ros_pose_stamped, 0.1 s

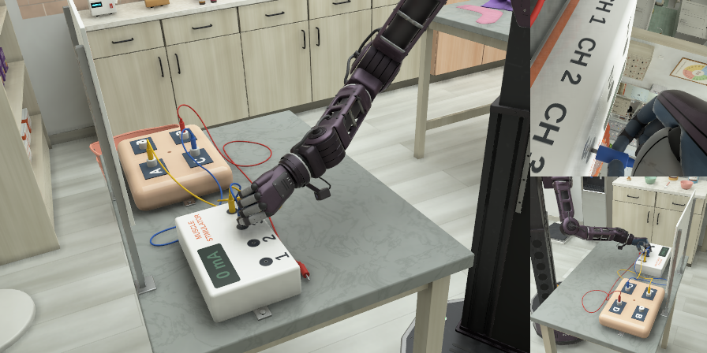R 515 -379 81, 48 -74 -47, 87 48 12, 2, tips 12 27 90, 16 45 92, 5 38 52, -9 36 47, -18 35 43. Base. Camera 1048 155 582, -66 -57 -49, -61 79 -9
pose: {position: {x: 0.5146, y: -0.3790, z: 0.0807}, orientation: {x: 0.460, y: 0.724, z: -0.215, w: 0.466}}
gripper: {position: 0.0020}
thumb: {thumb_x: 0.0120, thumb_y: 0.0266, thumb_z: 0.0905}
index: {index_x: 0.0157, index_y: 0.0446, index_z: 0.0925}
middle: {middle_x: 0.0050, middle_y: 0.0379, middle_z: 0.0521}
ring: {ring_x: -0.0086, ring_y: 0.0359, ring_z: 0.0467}
little: {little_x: -0.0181, little_y: 0.0347, little_z: 0.0425}
base: {forward: 0.0000, left: 0.0000, turn_left: 0.000}

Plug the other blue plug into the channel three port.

pose: {position: {x: 0.5135, y: -0.3790, z: 0.0736}, orientation: {x: 0.460, y: 0.725, z: -0.216, w: 0.465}}
gripper: {position: 0.0000}
thumb: {thumb_x: 0.0160, thumb_y: 0.0444, thumb_z: 0.0807}
index: {index_x: 0.0197, index_y: 0.0274, index_z: 0.0794}
middle: {middle_x: 0.0050, middle_y: 0.0380, middle_z: 0.0521}
ring: {ring_x: -0.0090, ring_y: 0.0355, ring_z: 0.0470}
little: {little_x: -0.0176, little_y: 0.0342, little_z: 0.0431}
